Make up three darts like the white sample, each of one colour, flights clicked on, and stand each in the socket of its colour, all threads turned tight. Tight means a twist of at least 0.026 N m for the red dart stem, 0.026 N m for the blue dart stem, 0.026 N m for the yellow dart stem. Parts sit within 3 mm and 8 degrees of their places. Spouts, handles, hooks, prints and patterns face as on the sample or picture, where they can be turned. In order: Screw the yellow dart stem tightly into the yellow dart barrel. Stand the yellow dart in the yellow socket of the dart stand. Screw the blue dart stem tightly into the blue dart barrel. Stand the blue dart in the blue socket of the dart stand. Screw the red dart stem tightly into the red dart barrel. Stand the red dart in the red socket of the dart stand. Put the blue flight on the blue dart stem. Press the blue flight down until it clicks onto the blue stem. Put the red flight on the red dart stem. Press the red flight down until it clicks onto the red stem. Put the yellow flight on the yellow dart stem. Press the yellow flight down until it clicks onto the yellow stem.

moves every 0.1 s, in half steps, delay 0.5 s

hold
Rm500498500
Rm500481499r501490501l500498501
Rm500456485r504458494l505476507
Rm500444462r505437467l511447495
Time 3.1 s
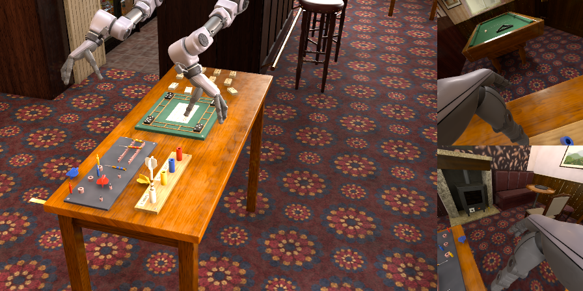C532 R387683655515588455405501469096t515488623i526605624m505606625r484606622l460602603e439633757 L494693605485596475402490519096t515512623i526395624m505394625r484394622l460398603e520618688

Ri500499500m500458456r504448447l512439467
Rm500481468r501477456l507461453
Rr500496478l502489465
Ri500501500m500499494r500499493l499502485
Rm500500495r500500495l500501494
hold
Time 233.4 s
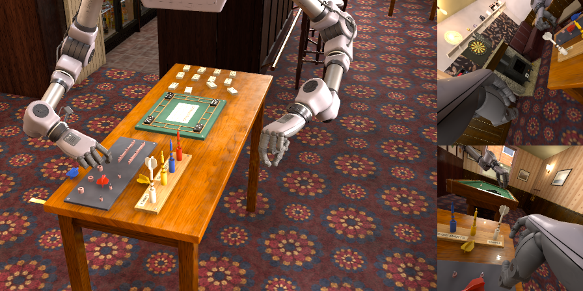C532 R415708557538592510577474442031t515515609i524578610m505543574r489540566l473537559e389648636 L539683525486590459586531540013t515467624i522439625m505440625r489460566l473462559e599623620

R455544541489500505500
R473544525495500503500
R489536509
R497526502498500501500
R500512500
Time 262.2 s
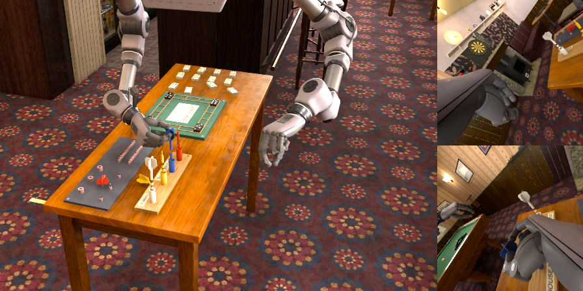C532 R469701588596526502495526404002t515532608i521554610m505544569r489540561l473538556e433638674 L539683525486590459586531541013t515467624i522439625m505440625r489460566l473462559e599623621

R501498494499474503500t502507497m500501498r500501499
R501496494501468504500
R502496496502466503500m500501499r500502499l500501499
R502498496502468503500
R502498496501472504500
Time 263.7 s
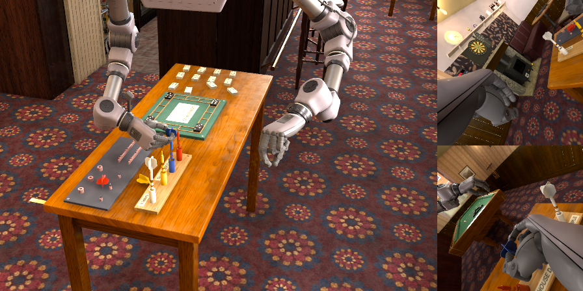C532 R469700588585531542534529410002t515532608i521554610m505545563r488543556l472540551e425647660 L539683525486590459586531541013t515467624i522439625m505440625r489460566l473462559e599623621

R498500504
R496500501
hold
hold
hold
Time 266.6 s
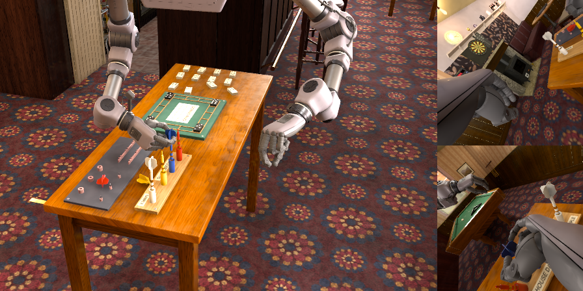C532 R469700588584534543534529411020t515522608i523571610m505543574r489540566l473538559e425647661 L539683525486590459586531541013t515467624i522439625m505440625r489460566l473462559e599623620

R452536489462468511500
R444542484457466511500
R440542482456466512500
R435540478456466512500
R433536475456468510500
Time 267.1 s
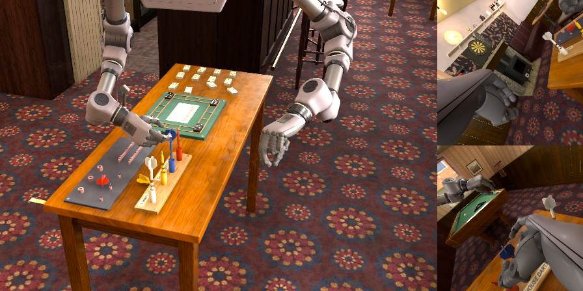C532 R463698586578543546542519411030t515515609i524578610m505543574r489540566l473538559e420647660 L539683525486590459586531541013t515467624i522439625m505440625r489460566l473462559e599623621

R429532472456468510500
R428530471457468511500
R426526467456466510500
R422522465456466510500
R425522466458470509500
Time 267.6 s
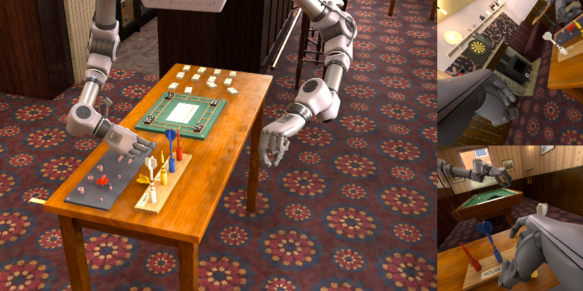C532 R447710581557569544567491426030t515515609i524578610m505543574r489540566l473538559e410650650 L539683525486590459586531541013t515467624i522439625m505440625r489460566l473462559e599623621

R429524468461472506500
R447530475472480504500
R465536483482486505500
R486534493491494504500
R496524498497498502500
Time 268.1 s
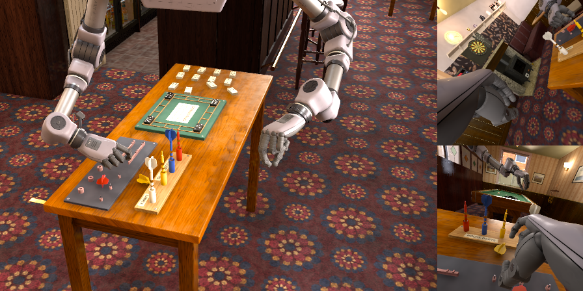C532 R426717572540588527586474457030t515515609i524578610m505543574r489540566l473538559e398651638 L539683525486590459586531541013t515467624i522439625m505440625r489460566l473462559e599623621

R501514502
R500504500
hold
hold
R500506500
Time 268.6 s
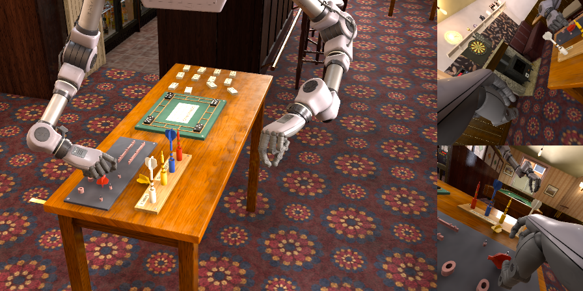C532 R415726567534593514592470475030t515515609i524578610m505543574r489540566l473538559e394650628 L539683525486590459586531541013t515467624i522439625m505440625r489460566l473462559e599623621

R500512500
R500520500
R502524499
R502524499
R500520500
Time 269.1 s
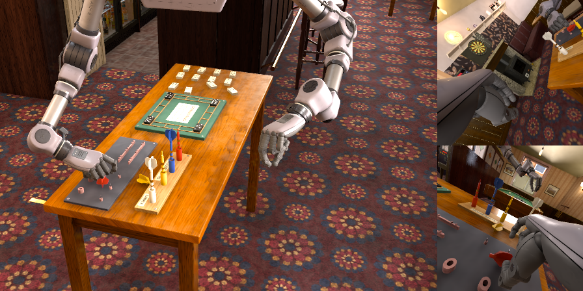C532 R415727567534593514592470475030t515515609i524578610m505543574r489540566l473538559e394650627 L539683525486590459586531541013t515467624i522439625m505440625r489460566l473462559e599623621

R498516501
R498510501
R500504500
hold
hold
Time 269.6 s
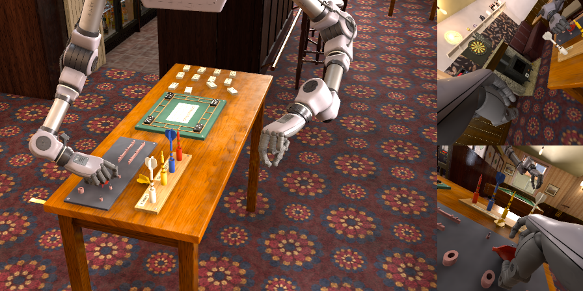C532 R416733567534593514592470475030t515515609i524578610m505543574r489540566l473538559e395651623 L539683525487590459586531541013t515467624i522439625m505440625r489460566l473462559e599623621

hold
Rt500503500i500497500
Rt500505500i499495500
hold
Rt500505500i499496500
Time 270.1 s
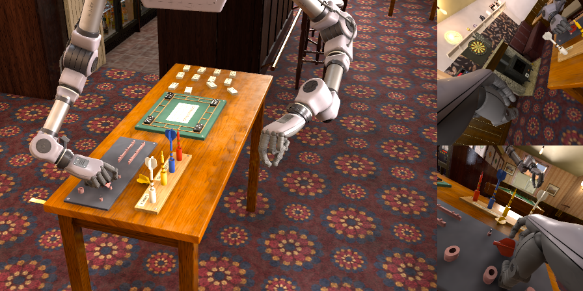C532 R415734567534593514592470475030t515515609i524578610m505543574r489540566l473538559e395651621 L539683525486590459586531541013t515467624i522439625m505440625r489460566l473462559e599623621

Rt500504500i499494500
hold
Rt500502500i499494500
Rt500502500i499494500
Rt500502500i499494500
Rt500502499i499494499
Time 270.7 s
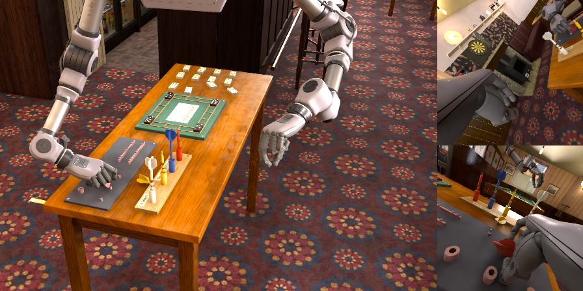C532 R415734567534593514592470475022t515521609i523572610m505543574r489540566l473538559e395651621 L539683525486590459586531541013t515467624i522439625m505440625r489460566l473462559e599623620

Rt500503499i499494499
Rt500504500i500494500
Rt500504500i500495500
Rt500500501i500499500
Rt500502499i500498498m500500499
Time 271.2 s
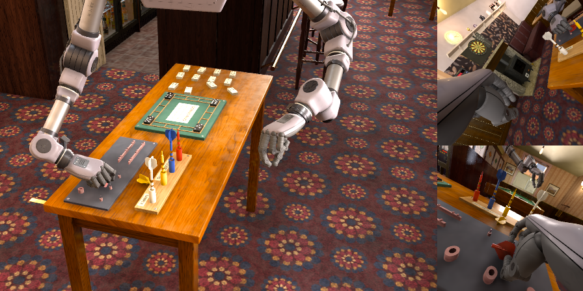C532 R415734567534593514592470475013t515525609i522563610m505543574r489540566l473538559e395651621 L539683525486590459586531541013t515467624i522439625m505440625r489460566l473462559e599623621

Rt500503498i500497497m500500497r500500498l500500498
Ri500497498r500500497
Rt501505499i500495499m500500497l500500497
Rm500500497r500500497
Rt501503500i500498500m500500497r500500497l500500498
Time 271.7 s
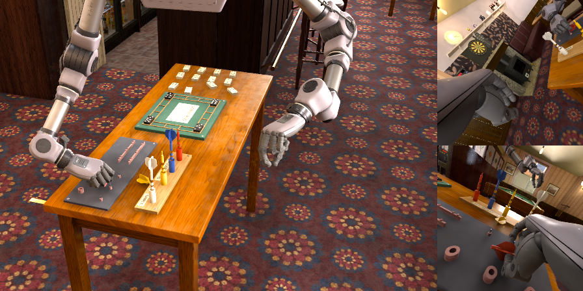C532 R415734567534593514592470475007t516528608i522557610m505543574r489540566l473538559e395651622 L539683525486590459586531541013t515467624i522439625m505440625r489460566l473462559e599623620

Rt500503500m500500497l500501498
Rt500501500m500500499r500500499l500500499
Rt500500499i500499500m500500502r500500502l500500501
Rt500499500i500500499
Ri500501500
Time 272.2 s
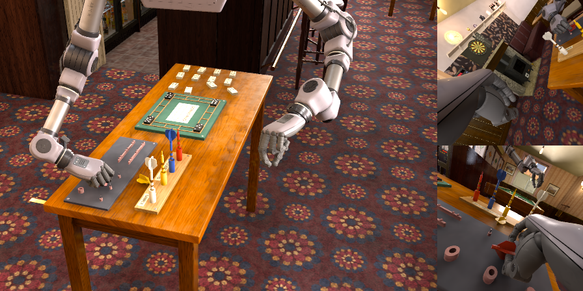C532 R415734567534593514592470475004t516530608i522554609m505544570r489540562l473538556e395651621 L539683525486590459586531541013t515467624i522439625m505440625r489460566l473462559e599623621

Rt500499500
Rt500498500i500502500
Rt500495500i500505500
Rt500492501i501512500m500500502r500500502l500500502
Rt500490502i501514501m500500503r500500503
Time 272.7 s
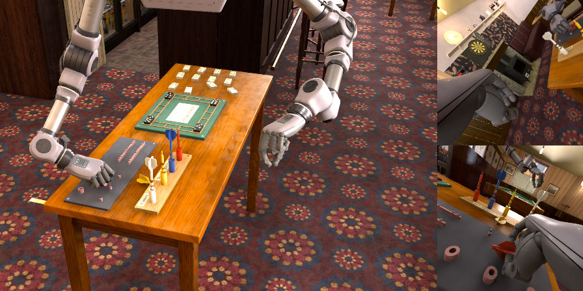C532 R415734567534593514592470475005t515529608i522555609m505543570r489540562l473538556e395651621 L539683525486590459586531541013t515467624i522439625m505440625r489460566l473462559e599623621

Rt500490502i501514501l500500503
Ri501510500m500500502
Rt500497500r500500501
Rt500500499
Rt500501498
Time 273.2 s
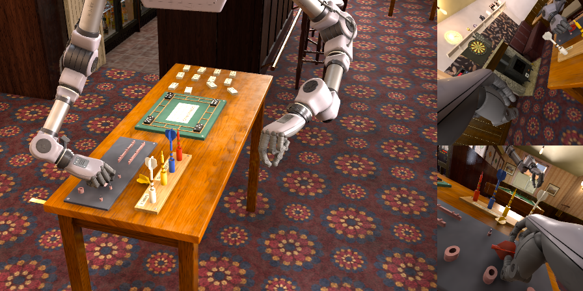C532 R415734567534593514592470475016t515522608i522564609m505543571r489540564l473538557e395651621 L539683525486590459586531541013t515467624i522439625m505440625r489460566l473462559e599623621

Rt500502499
hold
hold
hold
hold
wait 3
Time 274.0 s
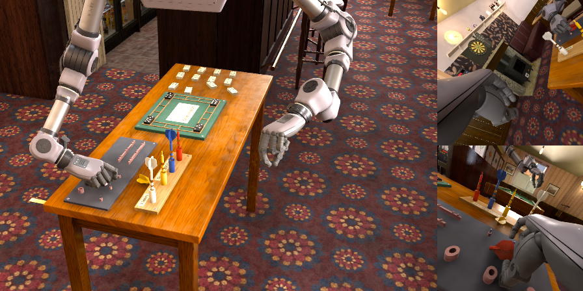C532 R415734567534593514592470475029t515516609i524576609m505543574r489540566l473538559e395651621 L539683525486590459586531541013t515467624i522439625m505440625r489460566l473462559e599623620

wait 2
R500498500
R500494500
R500490500
R500482500
R500476500
R498474501
R500474500
R501476502
R500480500
R500486500
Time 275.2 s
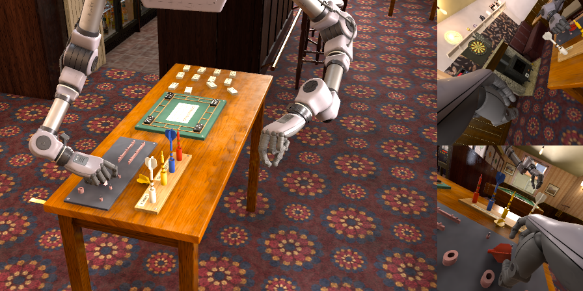C532 R415731567534593514592471475029t515516609i524576609m505543574r489540566l473538559e395651623 L539683525486590459586531541013t515467624i522439625m505440625r489460566l473462559e599623620

R500492500
hold
hold
hold
R500494500t500502500
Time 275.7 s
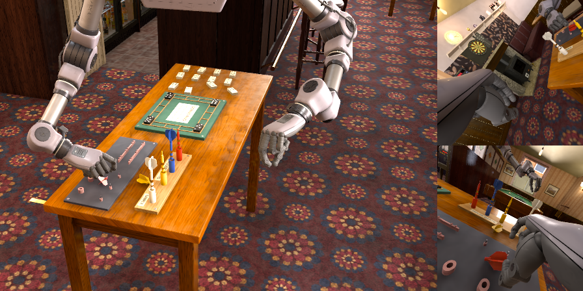C532 R415725567534593514592471475029t515516609i524576609m505543574r489540566l473538559e394650628 L539683525486590459586531541013t515467624i522439625m505440625r489460566l473462559e599623620

R500490500498502501500t501505500i500497500m500500499r500500499l500500499
R499492503494504509500t500502500i500499501m500500501r500500501l500499500
R501496504489506517500t500502500i500499500m500500501r500500501l500499500
R501502509485512524500t500499500i500499500m500500501r500500501l500500501
R501508509479516530500
R501504509473516532500
R500496507470516531500
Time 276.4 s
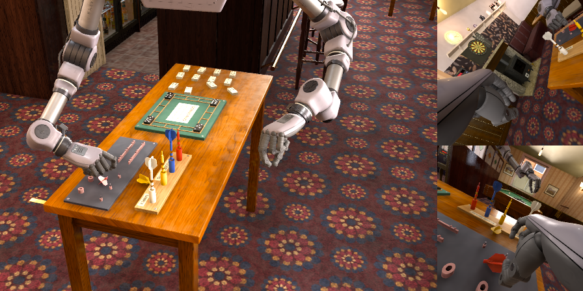C532 R415723567534593514592471474027t515518609i524576609m505543574r489540566l473538559e393650629 L539683525486590459586531541013t515467624i522439625m505440625r489460566l473462559e599623620

R499490503473516528500
R501492502474514522500
R502504499479510516500
R500520500488506510500
R500524500
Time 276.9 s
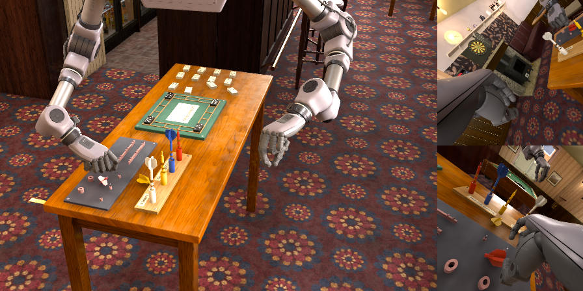C532 R415724568511599496594488468025t515519609i523574609m505543575r489540567l473537560e394647645 L539683525486590459586531541013t515467624i522439625m505440625r489460566l473462559e599623620

R501520502
R500512500
hold
hold
hold
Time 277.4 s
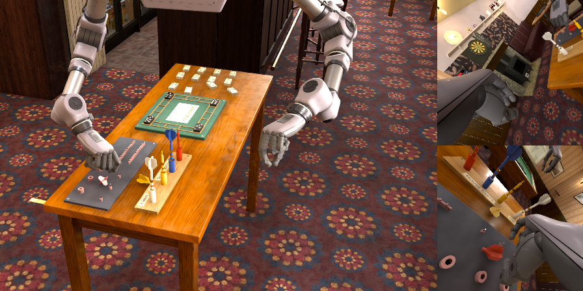C532 R414724568492597476591498459025t515519609i523574609m505543575r489540567l473537560e398644657 L539683525486590459586531541013t515467624i522439625m505440625r489460566l473462559e599623620

R500504500
R500510500
R500520500499500498500
R502524499
R500526500
R500522500
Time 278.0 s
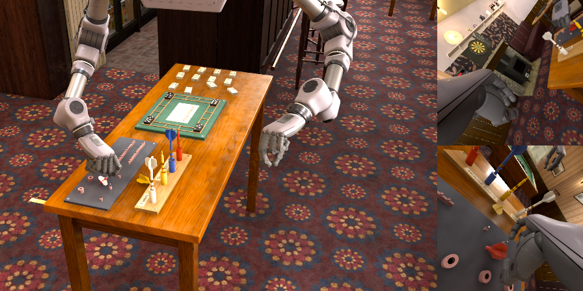C532 R414727568491597475591498459025t515519609i523574609m505543575r489540567l473537560e399645656 L539683525486590459586531541013t515467624i522439625m505440625r489460566l473462559e599623621

R500516500
R500508500
hold
hold
hold
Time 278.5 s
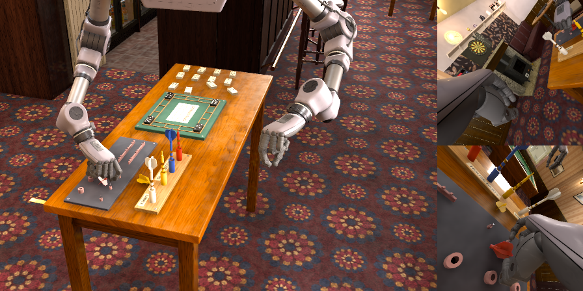C532 R414732568492596475591497459025t515519609i523574609m505543575r489540567l473538560e401647654 L539683525486590459586531541013t515467624i522439625m505440625r489460566l473462559e599623621

Rt500504500i500497500
Rt500506500i500495500
hold
Ri500495500
Ri500495500
Rt500501500i500495500
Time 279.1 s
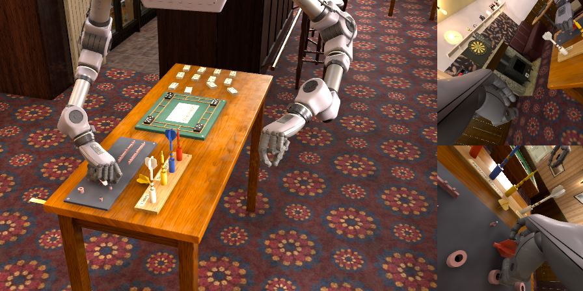C532 R414735568492596475591497459025t515519609i523574609m505543575r489540567l473538560e402647653 L539683525486590459586531541013t515467624i522439625m505440625r489460566l473462559e599623621

Rt500502500i500495500
Rt500503500i500495500
Rt500503500i500495500
Rt500503500i500495500
Rt500504500i500495500
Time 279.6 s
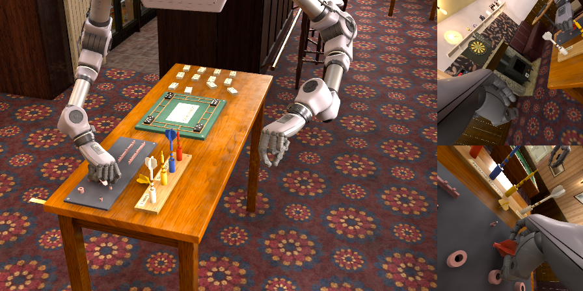C532 R414735568492596475591497459015t516525609i523567609m505543575r489540567l473538560e402647653 L539683525486590459586531541013t515467624i522439625m505440625r489460566l473462559e599623620

Rt500504500i500495500
Rt500504500i500495500
Rt500504500i500495500
Rt500504500i500500499
Rt500502498i500498498m500500499r500500499l500500499
